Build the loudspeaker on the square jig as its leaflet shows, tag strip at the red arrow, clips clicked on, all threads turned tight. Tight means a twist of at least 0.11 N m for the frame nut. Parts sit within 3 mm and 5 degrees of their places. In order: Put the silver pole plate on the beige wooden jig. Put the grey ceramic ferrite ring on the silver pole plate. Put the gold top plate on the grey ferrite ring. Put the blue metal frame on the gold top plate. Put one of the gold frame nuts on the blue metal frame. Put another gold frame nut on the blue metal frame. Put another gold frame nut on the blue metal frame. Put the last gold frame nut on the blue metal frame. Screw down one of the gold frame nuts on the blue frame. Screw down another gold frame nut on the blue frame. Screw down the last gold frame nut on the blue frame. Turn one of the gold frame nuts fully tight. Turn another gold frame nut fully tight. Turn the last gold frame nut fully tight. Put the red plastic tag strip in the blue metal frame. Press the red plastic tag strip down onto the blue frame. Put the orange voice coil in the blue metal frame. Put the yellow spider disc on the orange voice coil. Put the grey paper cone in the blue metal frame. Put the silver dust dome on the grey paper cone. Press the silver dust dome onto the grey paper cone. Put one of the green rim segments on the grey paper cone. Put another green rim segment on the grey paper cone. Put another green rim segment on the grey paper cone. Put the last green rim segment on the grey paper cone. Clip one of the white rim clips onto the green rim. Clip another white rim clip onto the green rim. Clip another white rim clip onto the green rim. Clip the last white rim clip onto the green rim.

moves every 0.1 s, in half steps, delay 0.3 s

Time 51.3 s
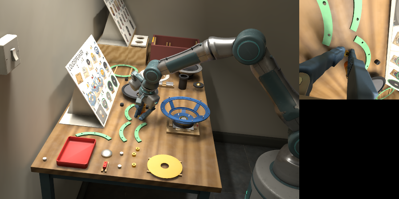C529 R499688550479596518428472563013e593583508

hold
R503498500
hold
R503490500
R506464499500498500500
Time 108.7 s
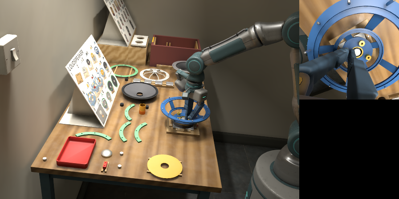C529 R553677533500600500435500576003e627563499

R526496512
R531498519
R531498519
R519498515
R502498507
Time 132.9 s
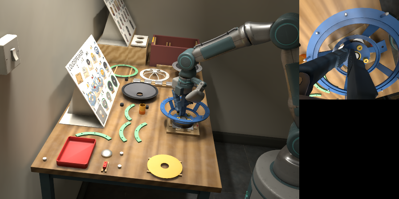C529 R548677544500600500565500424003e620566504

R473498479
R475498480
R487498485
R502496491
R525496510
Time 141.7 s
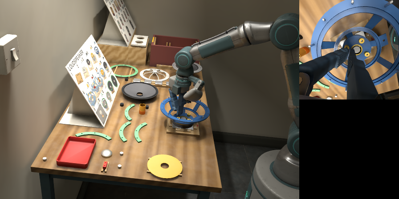C529 R543674540500600501572501430003e620566502

R502496491500412500500
R501498493500412500500
R501498493500412500500
R501498493500416500500
R501498493500424500500
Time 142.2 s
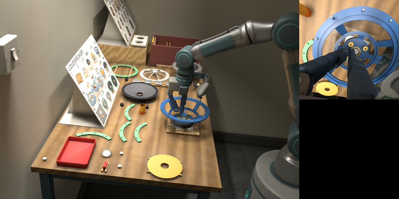C529 R543673538500600500600500501003e620565502

R501498496500452500500
hold
R501496498
hold
hold
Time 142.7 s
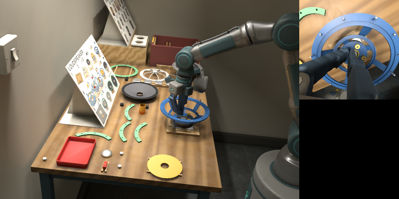C529 R543673536500600501577500564003e621565501

hold
R500508500
R500516500497500500500
R498520499
R498518499
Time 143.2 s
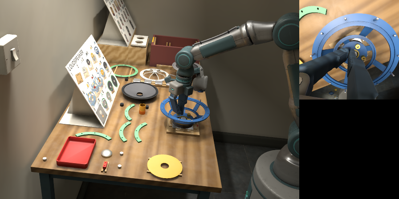C529 R543673536500600501576500565003e621565501

R495510496
R495502491
R505498484
R514498475
R521496470
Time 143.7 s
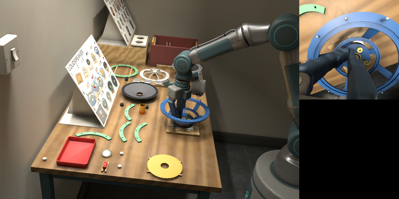C529 R542677536500600499576501565003e618567502

R521496473
R517496485
R510498500
R492498524
R473498538
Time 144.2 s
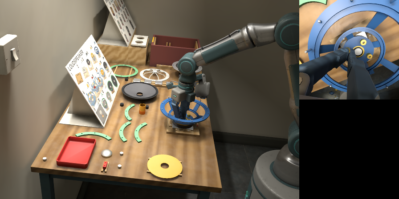C529 R546677531500600500576501565003e621565499

R473500525
R486498502
R505496484
R518496476
R522496472
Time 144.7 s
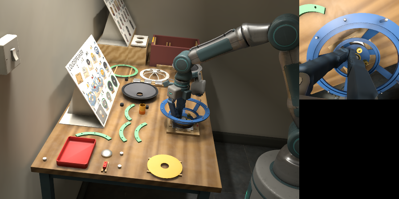C529 R542678536500600499576501565003e618567502

R520496475
R517496485
R510498500
R490498523
R472498536
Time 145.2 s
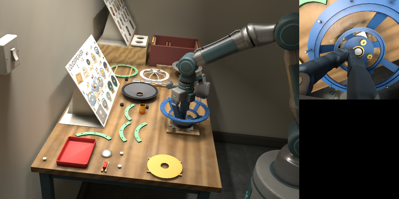C529 R546677531500600500576501565003e621565499

R473498525
R488498503
R507498485
R517496475500500500500
R522496472
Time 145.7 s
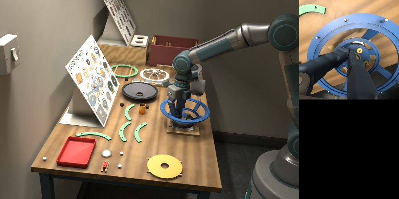C529 R541677536500600499576501565003e618567502

R521496473
R517498485
R509498502
R490498523
R472498536
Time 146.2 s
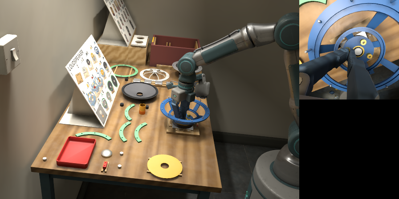C529 R546677531500600499576500565003e621565500

R473500525
R488498503
R507496485
R518496476
R522496472
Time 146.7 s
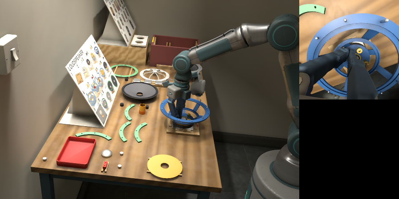C529 R541678536500600499576500565003e617567502

R521496473
R517496485
R509496502
R490498523
R473500538
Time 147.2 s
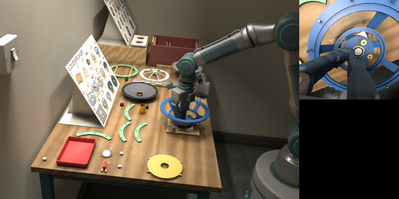C529 R546677531500600500576500565003e621565500

R473500525
R488498503
R505496484
R517496475
R522496472
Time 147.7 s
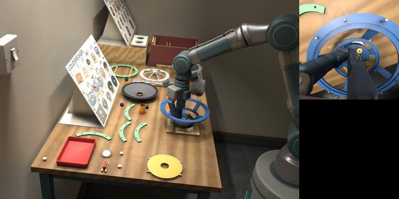C529 R541678536500600499576501565003e618567502

R521496473
R514496483
hold
hold
hold
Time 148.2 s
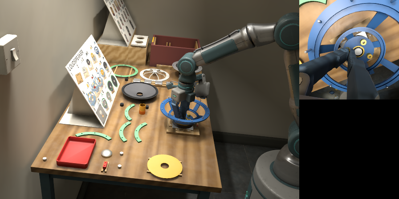C529 R546677531500600499576500565003e621565500

R504498501
R505498506
R489498524
R472498536
R473500525
R487498500
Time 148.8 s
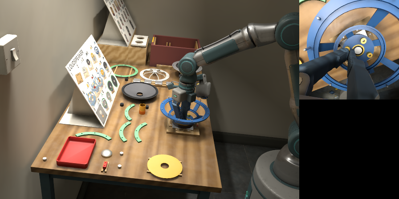C529 R546677531500600499576500565003e622565499

R505496484
R516496477
R521496470
R522496472
R517496485
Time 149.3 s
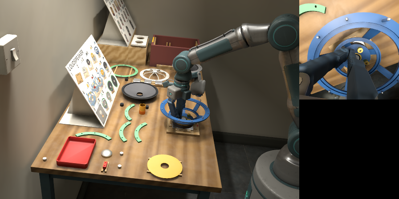C529 R542678535500600499576500565003e618566502

R509496502
R492498524
R473498538
R473500525
R487498500
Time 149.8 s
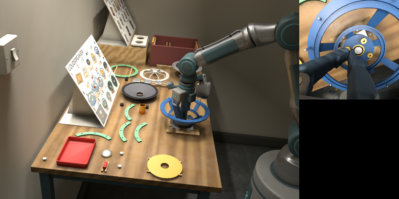C529 R546677531500600499576500565003e622565499

R504496482
R516496477
R521496470
R522496472
R517496485
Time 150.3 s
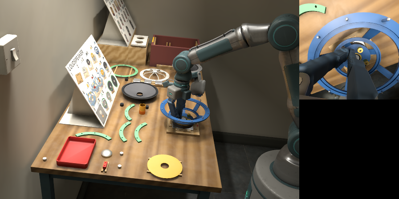C529 R542677535500600499576500565003e618566502

R510498500
R492498524
R473498538
R473500525
R487498500
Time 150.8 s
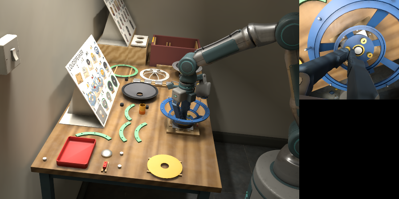C529 R546677531500600499576500565003e622565499

R504496482
R516496477
R521496470
R522496472
R518496484
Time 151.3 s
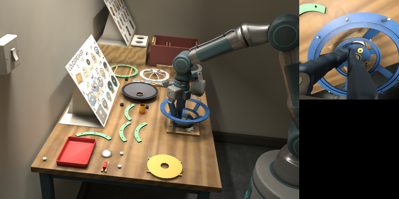C529 R542678535500600499576500565003e618566502

R510496500
R490498523
R472500536
R473500525
R488498503
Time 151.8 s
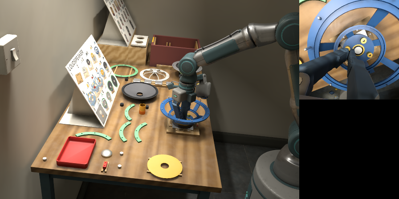C529 R546677531500600500576500565003e622564499

R505496484
R517496475
R521496470
R521496473
R517496485
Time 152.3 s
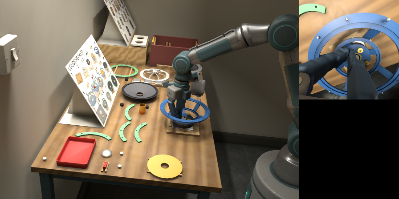C529 R542678535500600499576500565003e618566502

R510496500
R490498523
R473498538
R473500525
R487498500
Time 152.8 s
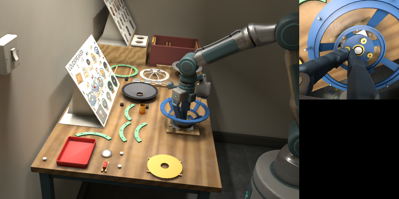C529 R546677531500600499576500565003e622564499

R505496484
R517496475
R521496470
R521496473
R517496485
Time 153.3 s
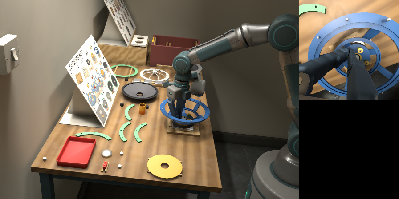C529 R542678535500600499576500565003e618566502

R510498500
R490498523
R473498538
R473500525
R487498500
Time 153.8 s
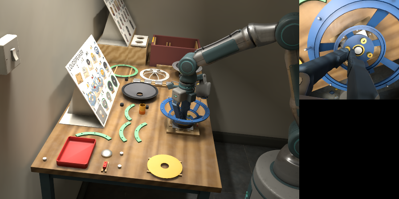C529 R546677531500600499576501565003e622565499

R505496484
R517496475
R521496470
R519496472
R512496481
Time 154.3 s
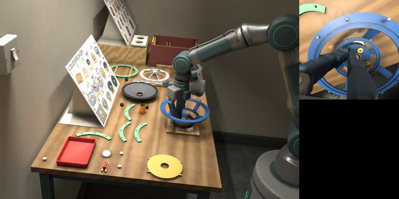C529 R542678535500600499576500565003e618566502

hold
hold
hold
R504492501
R508484503
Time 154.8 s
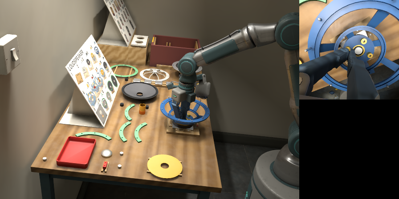C529 R546677531500600499576500565003e621565499

R505472506
R502464507
R502474504
R502490501
hold
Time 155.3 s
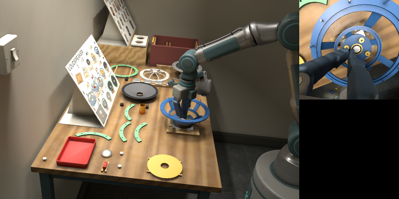C529 R546673532500600499576501565003e623564499

hold
R521498522515476487515
R538500545531454473500
R542500553538444471500
R541498552538448474500
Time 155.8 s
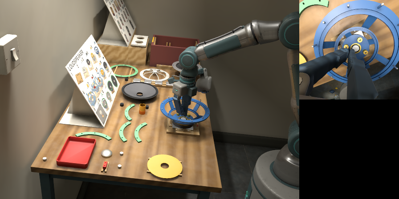C529 R547671533501600500575499566003e624564499

R525496532527466485500
hold
hold
hold
R505510504500502500497
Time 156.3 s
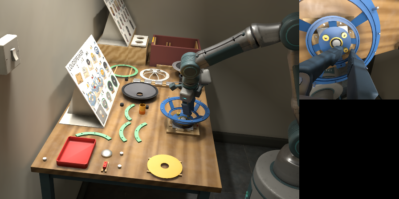C529 R556672544515594531540465585018e623563496

R508522506
R506522505
R504516501
R503510502
R503508502
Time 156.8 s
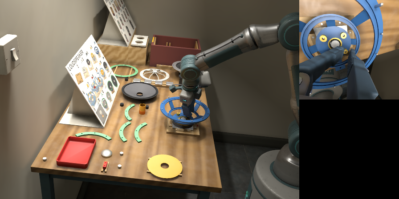C529 R556675545515594531541465584015e622564497

R503508502
R503508502
R505508504
R505508504501500498486
R501512498
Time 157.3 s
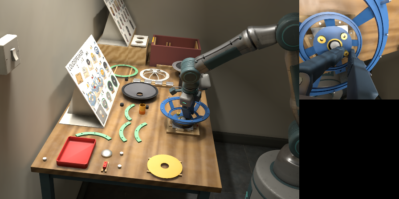C529 R556677545515594531541465584014e621564497

R501514493
R502512494
hold
R502508494498500499500
hold
hold
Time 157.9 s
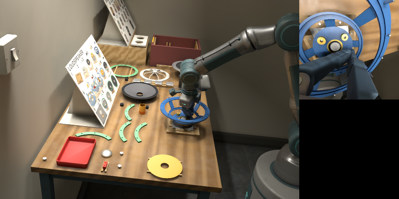C529 R556679545515594532541465584000e620565498

R502504497497500500516
R506502499
R504500501
hold
hold
hold
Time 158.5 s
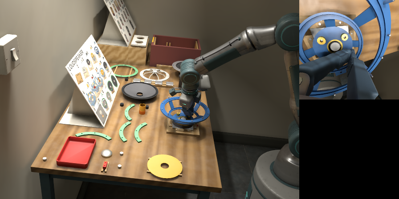C529 R556679545515594532541465584000e620565498

hold
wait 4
R504510495
R504504495
R504498495
R502492494501500498506
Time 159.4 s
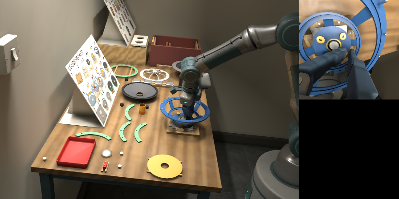C529 R556677545515594531541466584009e621564498

R499476492
R497464490
R499474492
hold
hold
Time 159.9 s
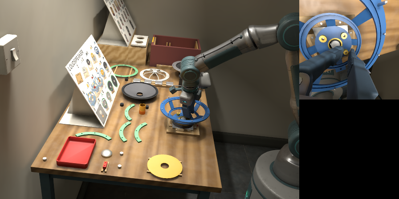C529 R556675544515594531541465584018e622564497

R502498501
hold
hold
hold
R503510502
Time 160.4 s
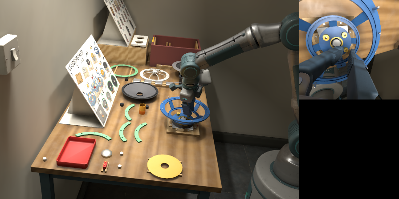C529 R556672543515594531541465584018e623563496

R505522506500498500500
R505522506
R505516504
R503510502
R503508502
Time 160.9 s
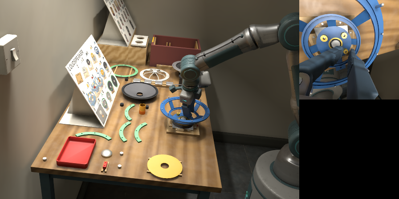C529 R556675544515594531540465585018e622564497

R503508502
R504508501
hold
R503504500500500500483
R501508496
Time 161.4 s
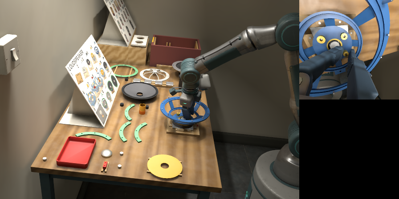C529 R556678545515594531540465585017e621565498

R501510493
R501508493
hold
hold
R501510493498516499500
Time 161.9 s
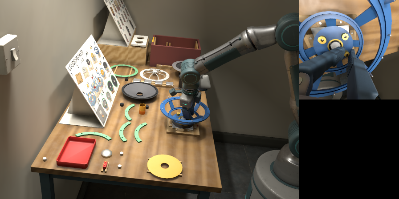C529 R556678545515594532540465585013e621565497

R502512491498532499500
R502512491500538500500
R501512493500536500500
R501512493500536500500
R501510493500538500500
R501510493500538500500
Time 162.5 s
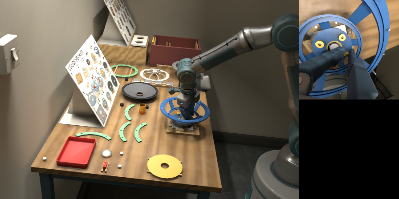C529 R557678544521594529555465576013e617566499

R501510493500538500500
R499510492500538500500
R498510493500538500500
R500498500500490500500
hold
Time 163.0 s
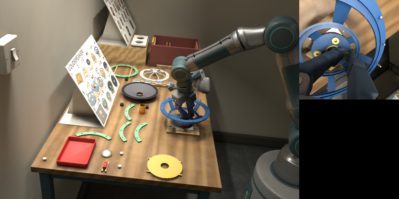C529 R557679544529594520577465553013e613568501

hold
hold
hold
R498506496500516500500
R495512494502532501500
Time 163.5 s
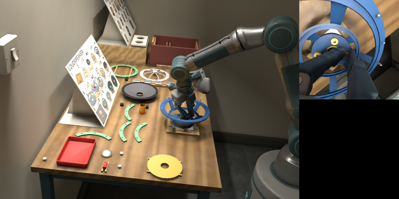C529 R557678544530594519578465551013e613568502

R495512494500538503500
R494512495500538503500
R494512495499538502500
R494512495499538502500
R494512495502538501500
